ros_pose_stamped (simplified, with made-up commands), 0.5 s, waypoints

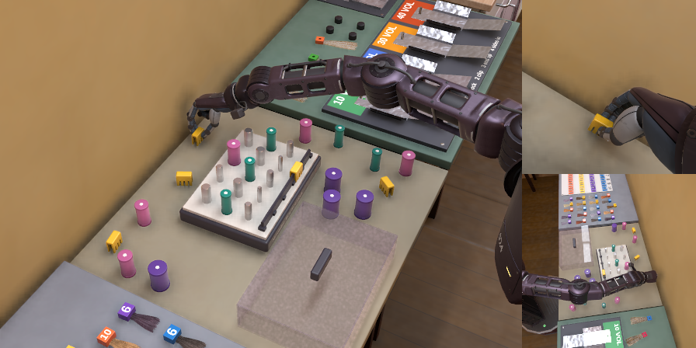R 689 -444 29, 32 14 -94, 87 -42 24, 12, tips 13 27 104, 20 51 105, 5 51 105, -8 34 52, -18 33 47. Base. Camera 492 725 1049, 4 -71 -70, -100 -4 -1
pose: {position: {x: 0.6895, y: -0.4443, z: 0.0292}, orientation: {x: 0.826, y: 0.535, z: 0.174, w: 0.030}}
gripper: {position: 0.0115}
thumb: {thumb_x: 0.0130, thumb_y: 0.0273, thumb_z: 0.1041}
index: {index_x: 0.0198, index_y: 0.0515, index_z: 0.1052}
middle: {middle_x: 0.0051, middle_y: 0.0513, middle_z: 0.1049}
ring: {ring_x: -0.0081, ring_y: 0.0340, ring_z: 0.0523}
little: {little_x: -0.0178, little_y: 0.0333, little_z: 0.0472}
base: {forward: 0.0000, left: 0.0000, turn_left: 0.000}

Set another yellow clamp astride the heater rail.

pose: {position: {x: 0.6583, y: -0.4156, z: 0.1069}, orientation: {x: 0.826, y: 0.537, z: 0.173, w: 0.023}}
gripper: {position: 0.0000}
thumb: {thumb_x: 0.0145, thumb_y: 0.0396, thumb_z: 0.0997}
index: {index_x: 0.0189, index_y: 0.0450, index_z: 0.1033}
middle: {middle_x: 0.0044, middle_y: 0.0447, middle_z: 0.1022}
ring: {ring_x: -0.0080, ring_y: 0.0339, ring_z: 0.0489}
little: {little_x: -0.0176, little_y: 0.0334, little_z: 0.0440}
base: {forward: -0.0003, left: -0.0004, turn_left: 0.000}
